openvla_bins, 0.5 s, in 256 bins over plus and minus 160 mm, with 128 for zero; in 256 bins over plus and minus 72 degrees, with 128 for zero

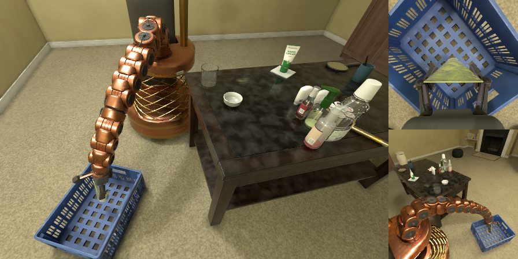R -455 293 873, -32 80 51, -60 -59 54, 69. Camera 1034, 4 -70 -72

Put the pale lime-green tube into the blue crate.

127 155 156 128 128 128 160
